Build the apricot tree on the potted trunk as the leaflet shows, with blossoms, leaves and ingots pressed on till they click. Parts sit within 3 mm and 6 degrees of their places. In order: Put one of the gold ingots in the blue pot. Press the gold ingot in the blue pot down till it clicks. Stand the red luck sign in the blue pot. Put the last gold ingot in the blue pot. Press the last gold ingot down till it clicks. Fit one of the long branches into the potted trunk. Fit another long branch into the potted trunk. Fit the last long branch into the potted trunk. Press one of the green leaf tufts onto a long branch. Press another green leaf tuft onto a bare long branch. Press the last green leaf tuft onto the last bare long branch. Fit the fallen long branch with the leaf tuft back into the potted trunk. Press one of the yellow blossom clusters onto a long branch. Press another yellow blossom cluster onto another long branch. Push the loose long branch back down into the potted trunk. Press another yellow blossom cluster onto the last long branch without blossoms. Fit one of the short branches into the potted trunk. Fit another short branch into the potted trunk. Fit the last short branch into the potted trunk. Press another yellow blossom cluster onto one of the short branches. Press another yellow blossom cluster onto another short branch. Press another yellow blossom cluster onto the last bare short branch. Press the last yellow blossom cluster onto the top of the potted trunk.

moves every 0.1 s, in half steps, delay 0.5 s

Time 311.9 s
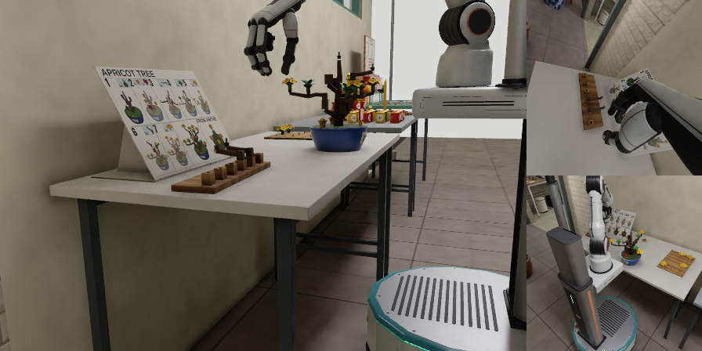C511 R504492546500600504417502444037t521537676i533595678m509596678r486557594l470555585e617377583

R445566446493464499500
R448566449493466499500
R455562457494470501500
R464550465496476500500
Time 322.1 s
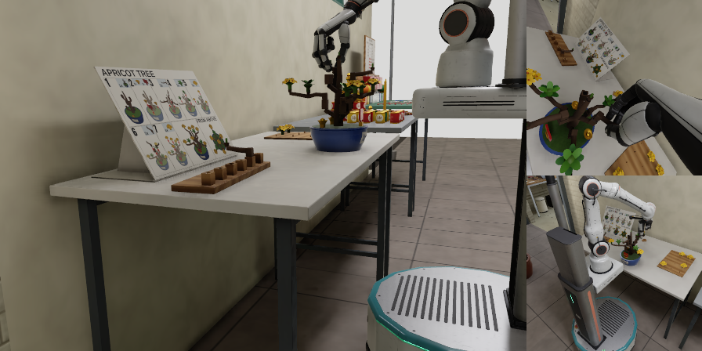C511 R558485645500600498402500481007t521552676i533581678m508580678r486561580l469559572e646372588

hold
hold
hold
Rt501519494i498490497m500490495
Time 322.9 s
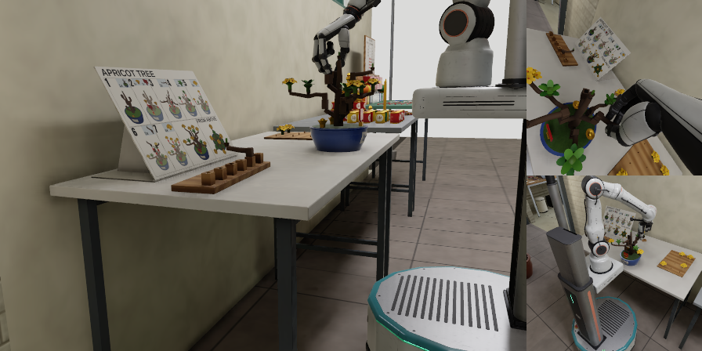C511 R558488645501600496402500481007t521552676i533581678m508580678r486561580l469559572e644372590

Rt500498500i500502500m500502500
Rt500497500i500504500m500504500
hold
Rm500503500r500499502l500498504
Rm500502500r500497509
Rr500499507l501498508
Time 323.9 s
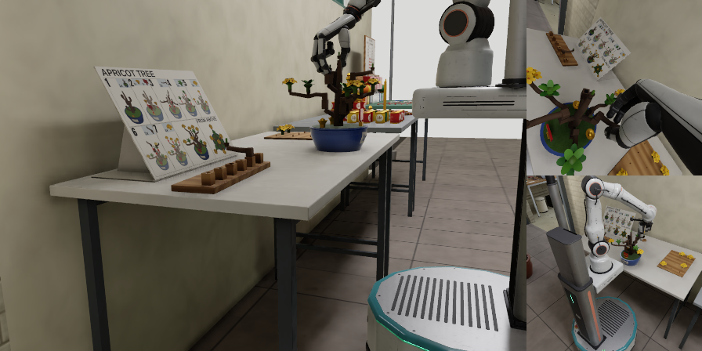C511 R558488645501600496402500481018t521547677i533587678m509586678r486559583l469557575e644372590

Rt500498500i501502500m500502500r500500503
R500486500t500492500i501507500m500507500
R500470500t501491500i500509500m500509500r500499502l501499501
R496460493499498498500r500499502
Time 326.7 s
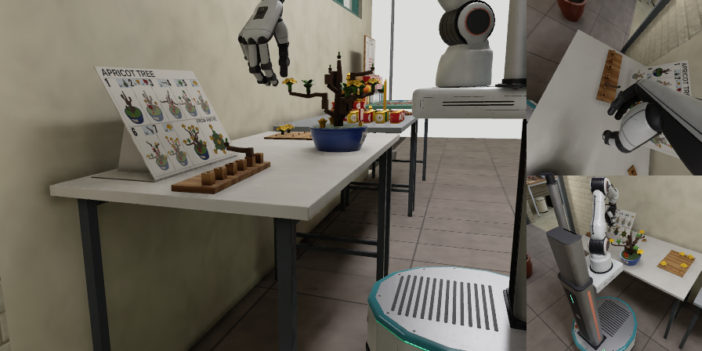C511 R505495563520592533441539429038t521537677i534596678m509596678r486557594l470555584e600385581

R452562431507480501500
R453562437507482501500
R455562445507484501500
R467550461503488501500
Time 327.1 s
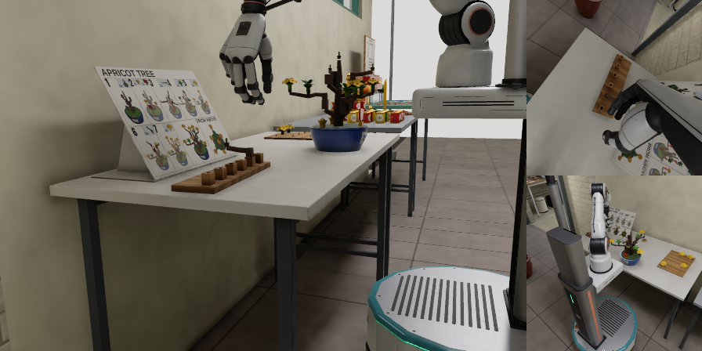C511 R494507545518589542453545424038t521537677i534596678m509596678r486557594l470555584e585399571

R478536478501492502500
R487516493
R497504499499498503500
hold
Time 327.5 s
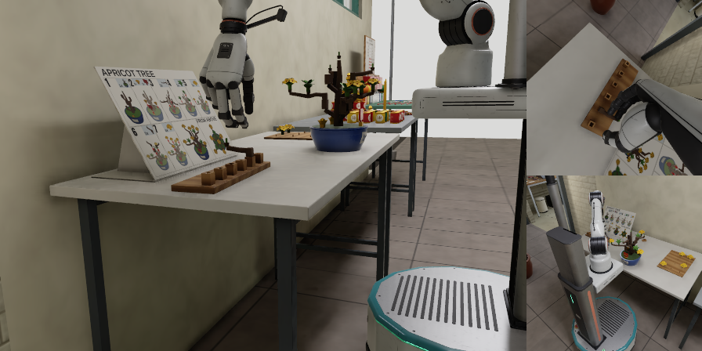C511 R483521530513585550464552422038t522537677i534596678m509596678r486557594l470555584e573420560

hold
hold
hold
R502498503
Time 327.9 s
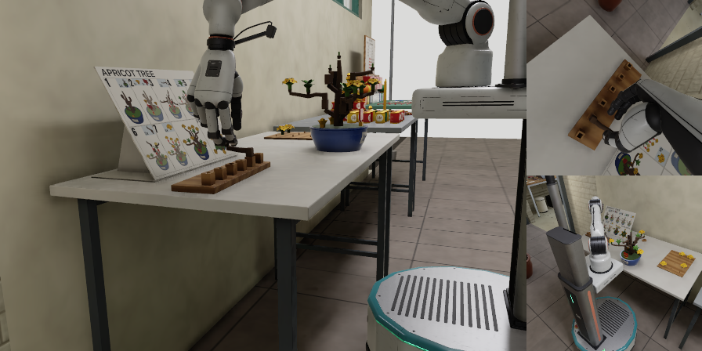C511 R479527525511584553468553421038t521537677i534596678m509596678r486557594l470555584e570427558

hold
hold
R503496501
hold
hold
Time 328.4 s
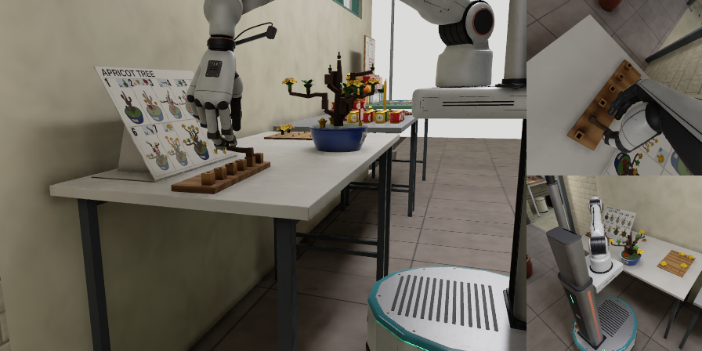C511 R479527526510585552468553421038t522537677i534596678m509596678r486557594l470555584e570427558

R506514510t500505500i500495500m500496500
R509530520499500498500m500495500
R510534522t500505500i500495500m500495500
R507528517t500504500i500495500m500495500
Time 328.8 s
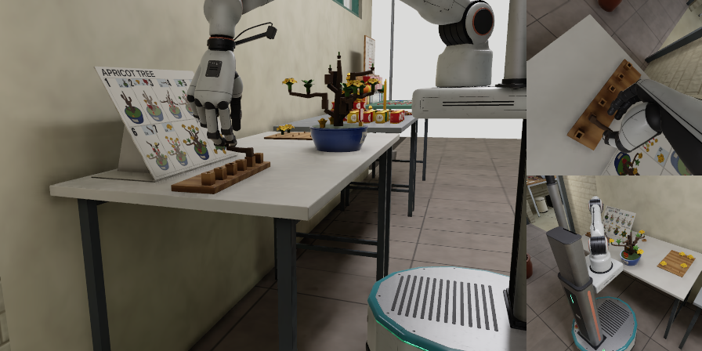C511 R479527526510585552468553421038t521537677i534596678m509596678r486557594l470555584e570426558

R507518512t500504500i500495500m500495500
R507514512t500504500i500495500m500495500
R505508509t500504500i500495500m500495500
R503504505t499504500i500495500m500495500
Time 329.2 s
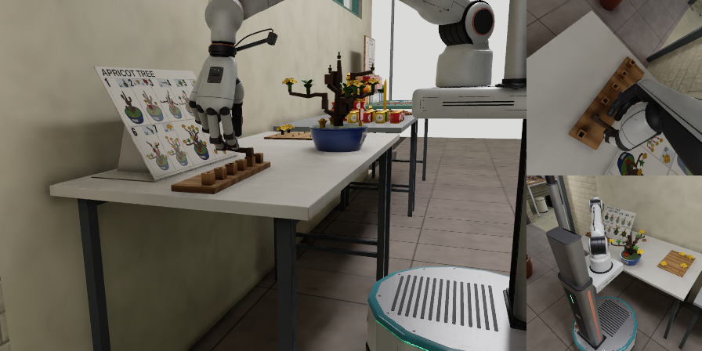C511 R480533529511585552469553421028t522542677i534591678m509592678r486557594l470555584e569427559

Rt499504500i500494500m500495500
R503498501t500504500i500497500m500495500
Rt500502500i500500499m500495500
Rt500499500m500495500
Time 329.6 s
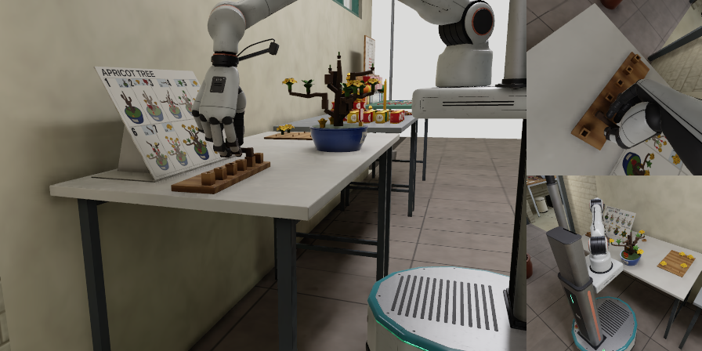C511 R480536531511585552469553421017t522547677i534585678m509585678r486557594l470555584e569427560

Rt500504499i499496499m500499499
Rt501509497i499493499m500498498r500500498l500501498
R503496501t501515496i498491498m500496497r500500496l501500496
R503482501t502522492i498489496m500491495r500500496l501501496
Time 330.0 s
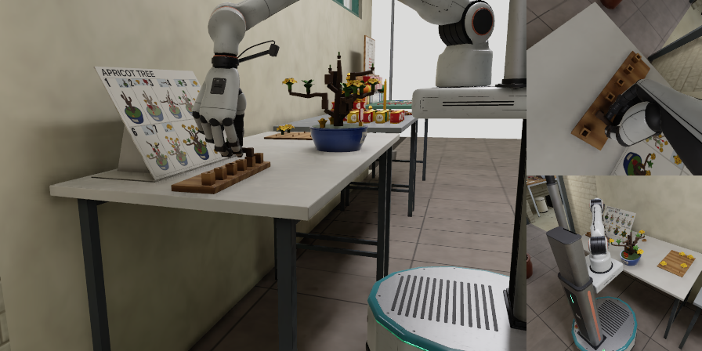C511 R480537531511585552469553421010t521549677i534582679m509580678r486557594l470555584e569427560

R504466503t503525491i497487495m499489494r500500496l501501496
R505450504500498500500t503525491m499489495r500500496l501501496
R508440509i497487495r499500496
R521432525500492500500r499501496l500501497
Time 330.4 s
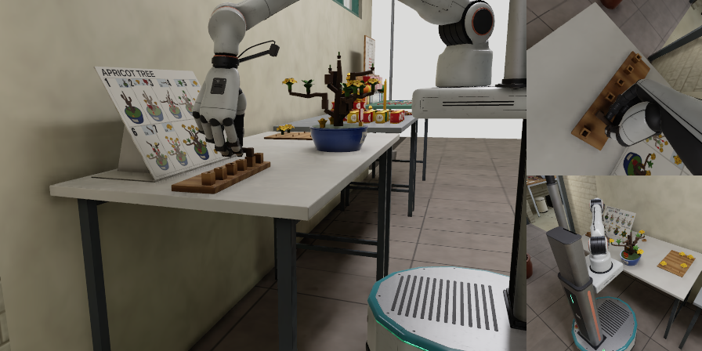C511 R480537531511585552469553421008t521550677i534580678m509579678r486557592l470556582e569427560

R537426541500486500500r500501496l500501497
R548428553499482498500
R555432561501478497500r500501497l500501497
R560438570501476497500
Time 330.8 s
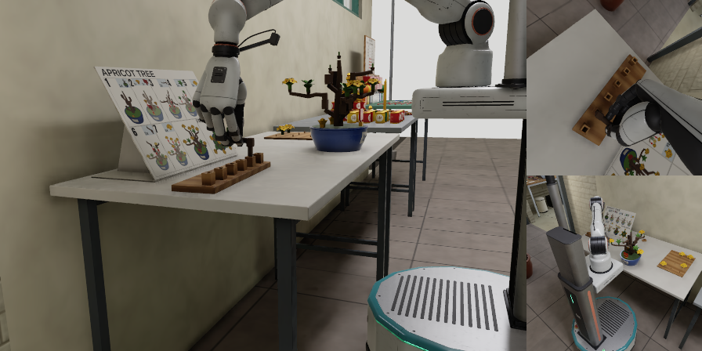C511 R482525533509585552470552420006t521552676i534580678m509579677r486557586l470557577e572421561

R562442573501476497500r499502498
R560446574501476497500
R563448575501476497500
R563450575503476496500r500502498l500501499
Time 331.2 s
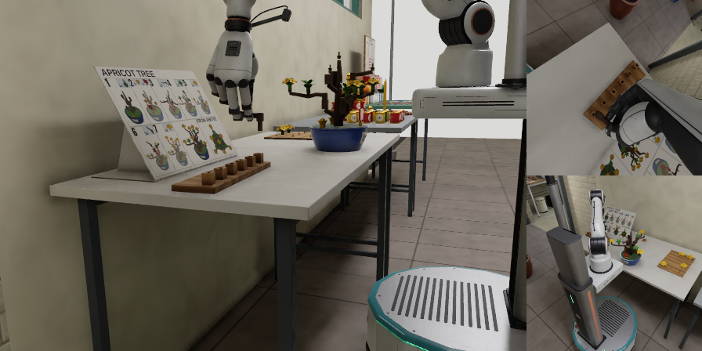C511 R490512543502585553480552417006t521552676i533580678m509579677r486558582l470558574e582403568

R562450578503476496500
R561450576501476497500
R564450577501476497500
R564452577503476496500
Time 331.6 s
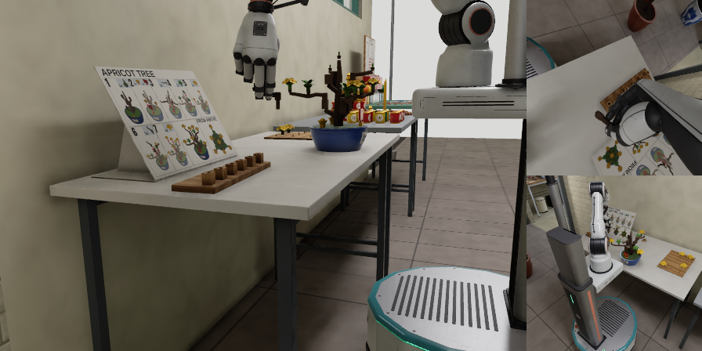C511 R502500559491585552497552414006t521552676i533580678m509579677r486560581l469559573e597388577

R562456578503474496500
R563460579503474496500
R567462582503474496500
R567466582503474496500
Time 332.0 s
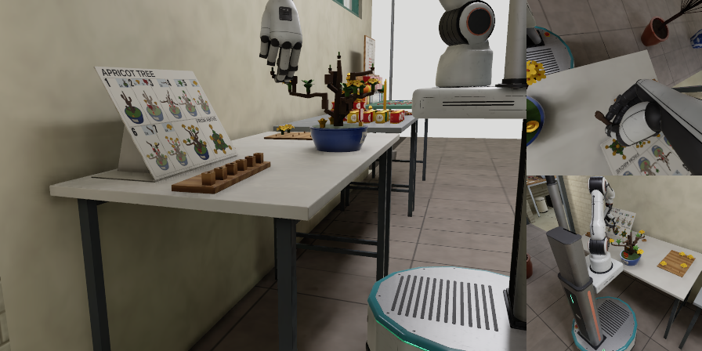C511 R515490575480585549513552416006t521552676i533580678m509579677r486561579l469560572e613379584

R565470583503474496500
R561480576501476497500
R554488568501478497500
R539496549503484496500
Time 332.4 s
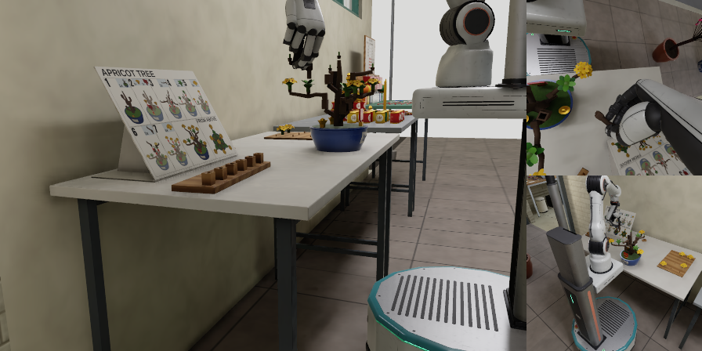C511 R528481592470585544531552421006t521552676i533580678m509579677r486561579l469560572e629374588

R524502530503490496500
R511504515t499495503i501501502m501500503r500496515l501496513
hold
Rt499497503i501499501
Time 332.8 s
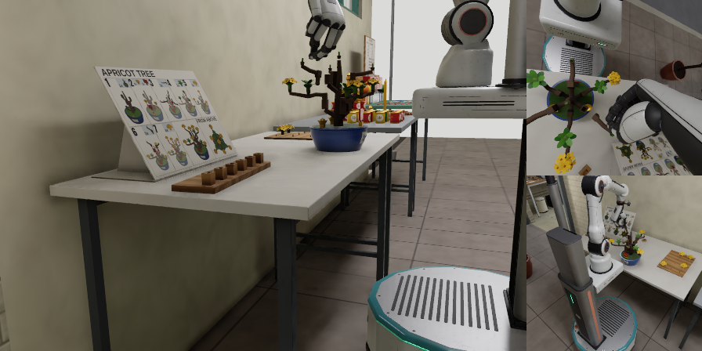C511 R541476608461585537546552428000t522562673i532574676m508573675r486561579l469560572e643372589

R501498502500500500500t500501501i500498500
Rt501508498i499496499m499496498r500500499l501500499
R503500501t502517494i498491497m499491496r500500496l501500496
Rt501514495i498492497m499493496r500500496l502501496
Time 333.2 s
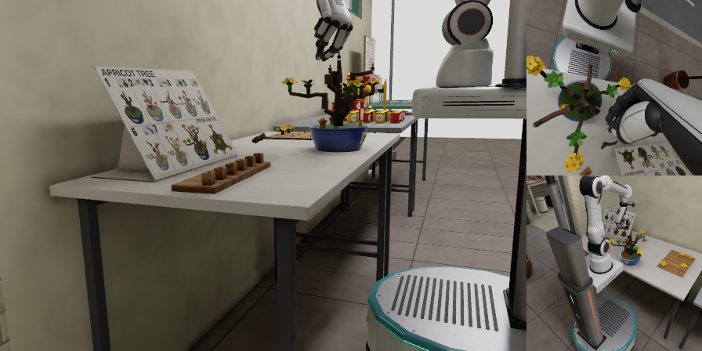C511 R544477612461585536550552431000t522558676i533575678m509573678r486557593l469556584e644372589

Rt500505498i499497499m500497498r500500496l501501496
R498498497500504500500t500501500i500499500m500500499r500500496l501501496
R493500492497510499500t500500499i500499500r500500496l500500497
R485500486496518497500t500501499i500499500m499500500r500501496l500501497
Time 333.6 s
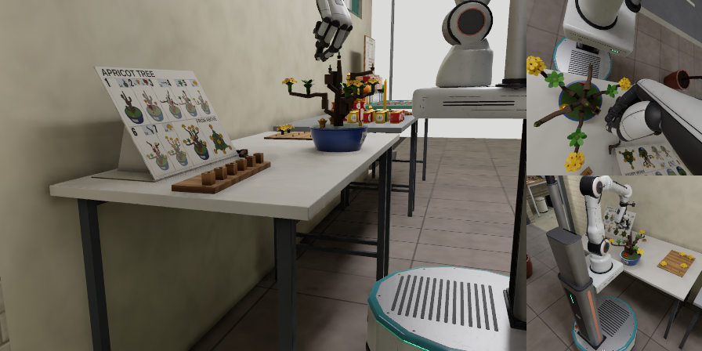C511 R544477612461585536550552431000t522560676i533573678m509572678r486557591l470556582e644372589

R477502479495528496500r499502498
R473502472493534495500m500499500l500501500
R472502470491536496500t500503500r500501501l500500501
R470502471492536498500l500499501
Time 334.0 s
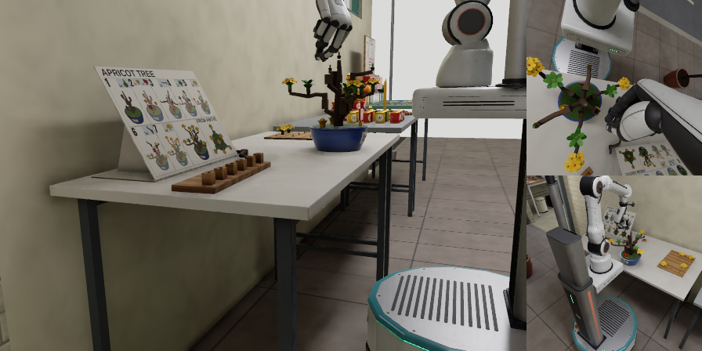C511 R544477611462585536548552429000t522559676i534573678m509573677r486557587l470557578e643372589

R471502473492536498500
R472502470490536499500
R472502470491536500500t500502499
R473502472491536500500l501500501
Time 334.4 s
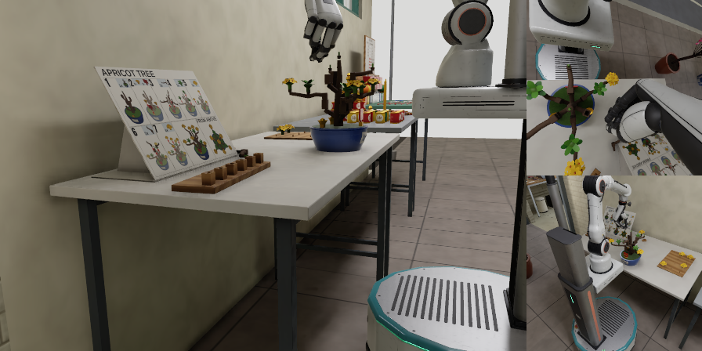C511 R538478606475588540530546417000t522558676i534573678m509573678r486559585l469558577e635373590

R472502475489536501500
R473504476490536503500
R474504474490536503500
R473502472490536503500
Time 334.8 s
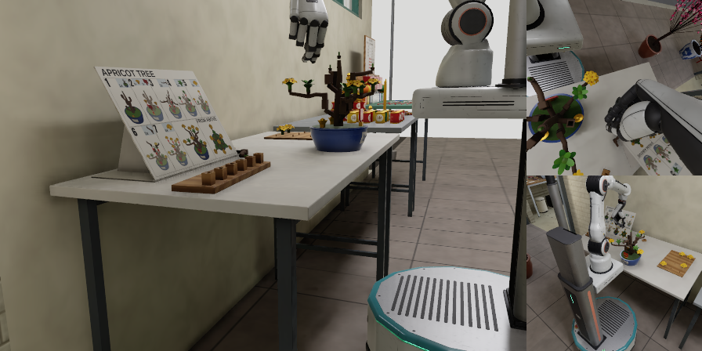C511 R532479599489591540507541409000t522559676i534573678m509573678r486559586l469557578e629374591

R472502475491538505500
R473502476491536505500
R476502477490536506500
R476502477491536508500
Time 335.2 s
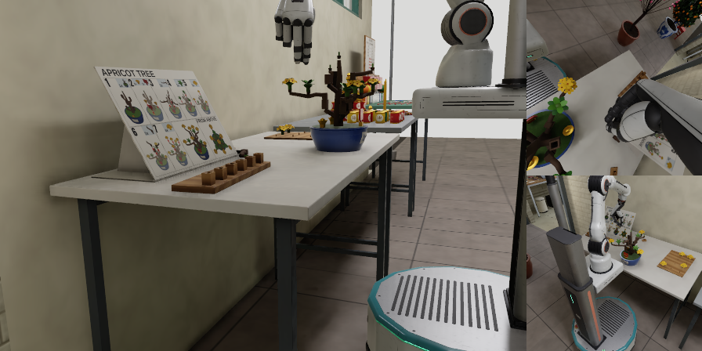C511 R526480593500594535480534408000t522559676i534573678m509573678r486559586l470557578e624375591

R476502477492536507500
R473502476492536507500
R474502478492538509500
R476502481492536509500
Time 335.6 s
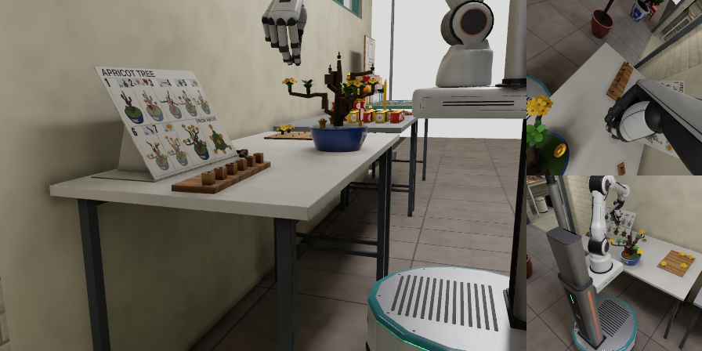C511 R520481586508596527454528416000t522559676i534573678m509573678r486559586l470557578e622376591

R476502481494536510500
R475502480494538510500
R476502481494536510500
R475502484494536510500
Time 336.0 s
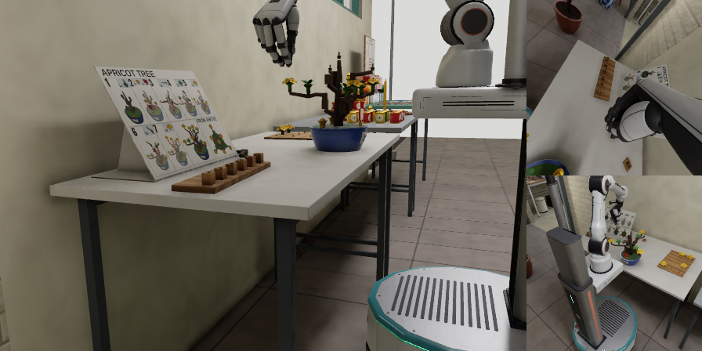C511 R514482580511598518431521431000t522559676i534573678m509573678r486559586l470557578e622376590

R476500486497536511500
R477500488497538511500
R479502491497538511500
R478508498499536510500
